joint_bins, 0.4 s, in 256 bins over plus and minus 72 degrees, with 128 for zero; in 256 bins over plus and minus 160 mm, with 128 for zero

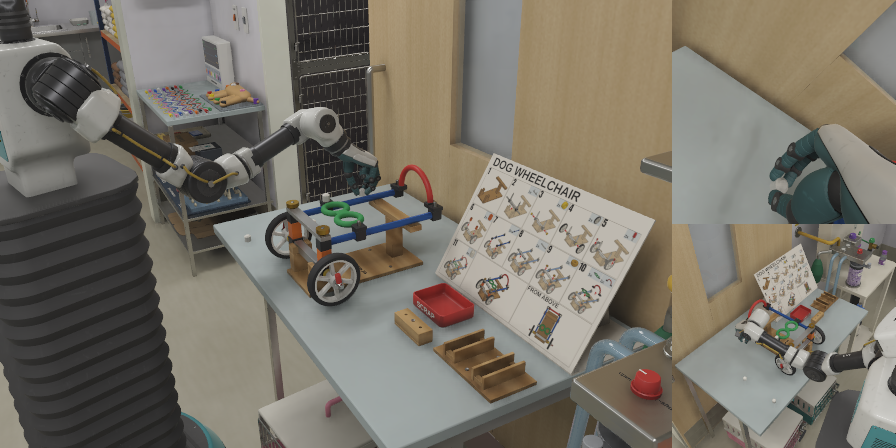R joints 39 6 69 -6 -72 18, 639 -312 123, 1 0 -100, 94 -34 1, 8, tips 15 35 124, 24 57 126, 6 59 125, -10 42 56, -22 42 51. Torso joints 436. Base. Camera -383 -1444 734, 58 70 -42, 76 -65 -5

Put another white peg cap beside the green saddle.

124 139 154 134 104 133 0 128 128 128 128 128 128 128 128 128 128 128 128 128 128 128 128 128 128 128
